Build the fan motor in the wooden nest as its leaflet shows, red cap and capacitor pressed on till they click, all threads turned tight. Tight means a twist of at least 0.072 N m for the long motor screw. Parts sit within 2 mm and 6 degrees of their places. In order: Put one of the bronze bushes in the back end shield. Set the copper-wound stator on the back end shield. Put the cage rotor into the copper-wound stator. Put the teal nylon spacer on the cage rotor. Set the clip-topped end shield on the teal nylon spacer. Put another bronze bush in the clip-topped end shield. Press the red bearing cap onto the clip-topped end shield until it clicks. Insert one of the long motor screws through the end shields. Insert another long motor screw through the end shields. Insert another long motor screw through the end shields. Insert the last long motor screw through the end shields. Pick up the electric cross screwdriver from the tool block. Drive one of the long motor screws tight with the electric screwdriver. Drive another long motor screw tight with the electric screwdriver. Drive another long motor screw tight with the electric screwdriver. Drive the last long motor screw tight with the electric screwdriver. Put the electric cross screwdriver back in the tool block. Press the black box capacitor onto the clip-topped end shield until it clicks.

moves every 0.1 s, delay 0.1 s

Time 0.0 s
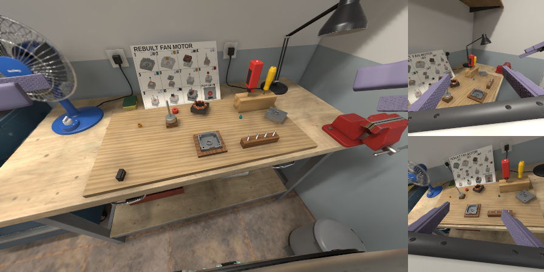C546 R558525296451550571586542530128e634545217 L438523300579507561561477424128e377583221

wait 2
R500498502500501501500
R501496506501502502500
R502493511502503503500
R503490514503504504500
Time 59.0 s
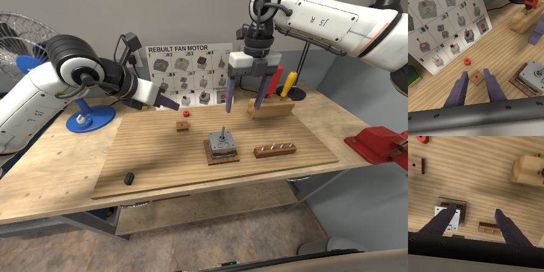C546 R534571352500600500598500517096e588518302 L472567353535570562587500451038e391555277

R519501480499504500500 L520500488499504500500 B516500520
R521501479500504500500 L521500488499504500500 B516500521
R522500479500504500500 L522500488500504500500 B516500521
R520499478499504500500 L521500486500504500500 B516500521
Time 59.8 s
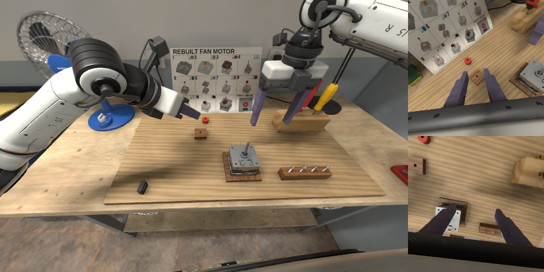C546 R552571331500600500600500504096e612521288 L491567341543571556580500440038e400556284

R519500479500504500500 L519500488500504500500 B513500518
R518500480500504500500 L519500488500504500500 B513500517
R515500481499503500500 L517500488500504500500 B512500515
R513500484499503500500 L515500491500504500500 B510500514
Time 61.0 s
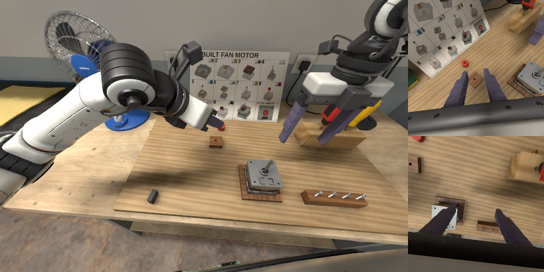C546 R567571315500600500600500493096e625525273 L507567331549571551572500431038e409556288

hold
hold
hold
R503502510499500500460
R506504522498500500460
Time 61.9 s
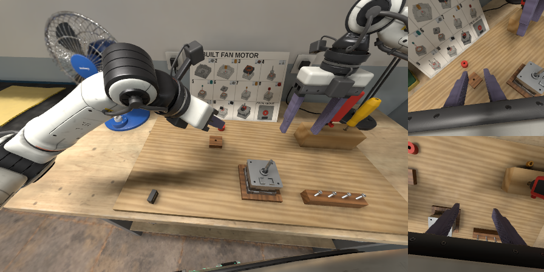C546 R571573329500600494600500492070e620526279 L508567331549571551572500431038e409555289

R513507548497500500500
R514507547497500500500
R518507544497500500500
R522506540498500500500
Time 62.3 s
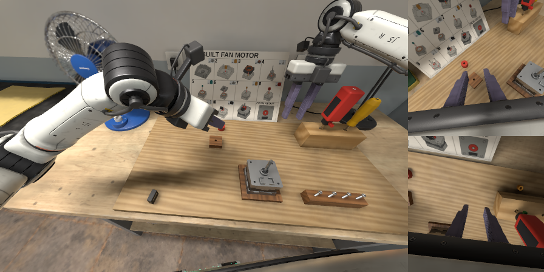C546 R577576349499599486600500492038e609525292 L508567331549571551572500431038e409555289

R530504528499500500500
R538503516500500499500
R543501507
R543500501
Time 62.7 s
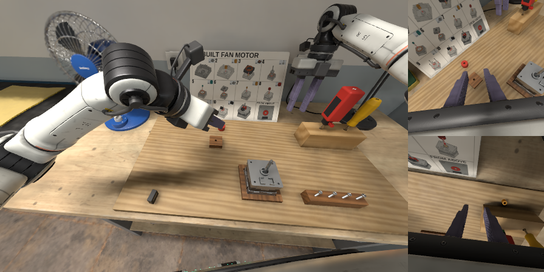C546 R590579362498598482600501492038e598525300 L508567331549571551572500431038e409555289

R541502498
R538505497
R527513496
R515520496
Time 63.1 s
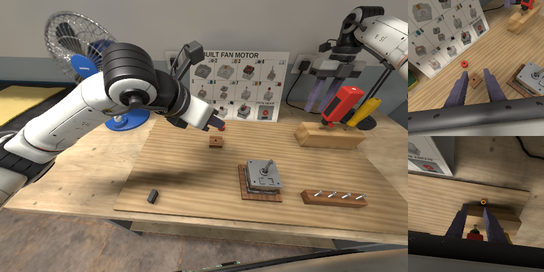C546 R608580361498599483600500492038e599525299 L508567331549571551572500430038e409555289

R506520497
R501515497500500500500
R500508498
hold
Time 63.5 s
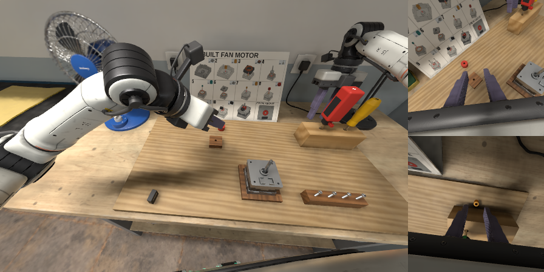C546 R612588359499599483600500492038e603529297 L508567331549571551572500430038e409555289

hold
hold
Re499493501
hold
R500500501e497490502
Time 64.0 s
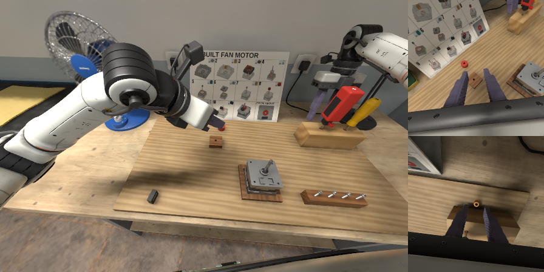C546 R612589359499598483600500492038e604528296 L508567331549571551572500430038e409555289

Re497490501
Re498490500
hold
Re497492501
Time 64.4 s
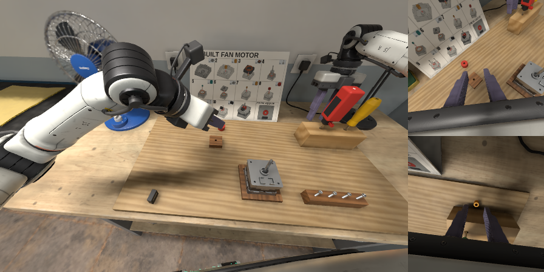C546 R612589359499598483600500492038e603524296 L508567331549571551572500430038e409555289

Re496490501
hold
hold
hold
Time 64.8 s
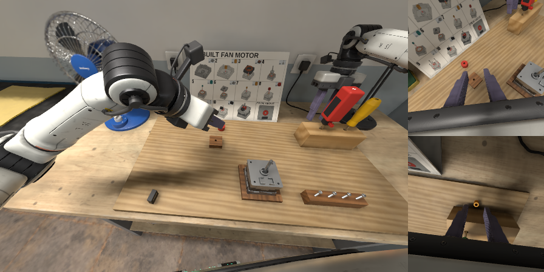C546 R612588359499599483600500492038e601521297 L508567331549571551572500430038e409555289

R500509498
R500518497
R501522497
R501522497
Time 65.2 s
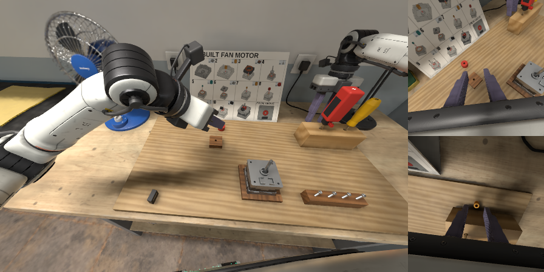C546 R612594359499599483600500492038e604523296 L508567331549571551572500430038e409556289

R500518497
R499513498
R500507499500500500500
R500502500
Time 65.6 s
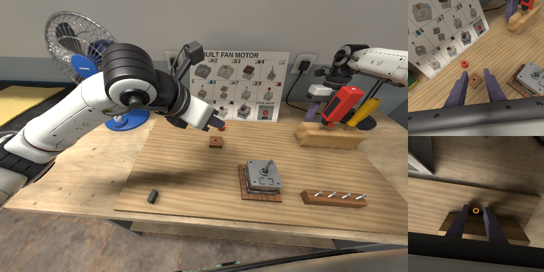C546 R612600358499599483600500492038e605525295 L508567331549571551572500430038e409555289

hold
hold
R500500500500500500462
hold
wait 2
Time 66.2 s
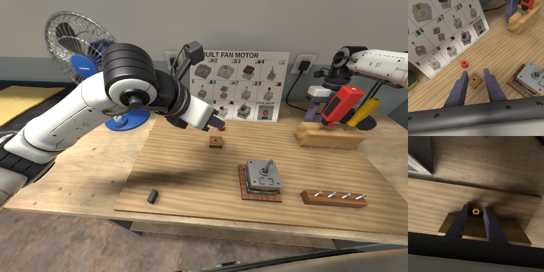C546 R612601358499598483600500492038e605526295 L508567331549571551572500430038e409555289

hold
hold
R500498500
R500488502
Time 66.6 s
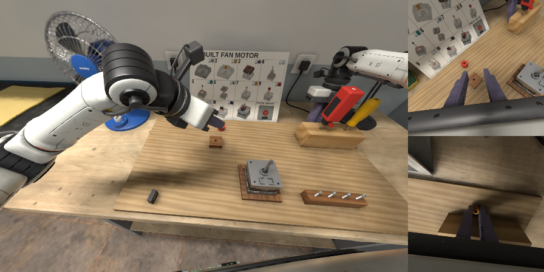C546 R612601358499598483600500492015e605526295 L508567331549571551572500430038e409555289

R500477504
R500469506
R499464506
R492463507
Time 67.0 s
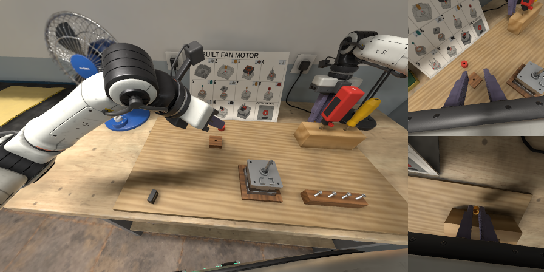C546 R612590360498599483600500492015e602523296 L508567331549571551572500430038e409555289

R482465507
R466476506 L500500500
R454486504
R448491502
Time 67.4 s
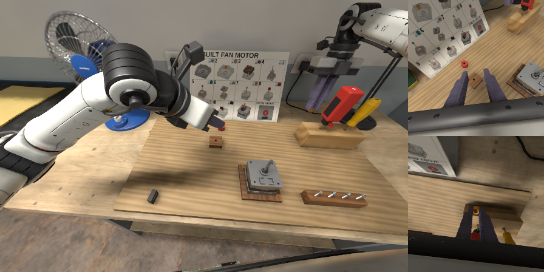C546 R601577362499599483600500492015e595518299 L508567331549571551572500430038e409555289

R448492499
R451491489
R456489477
R464489465
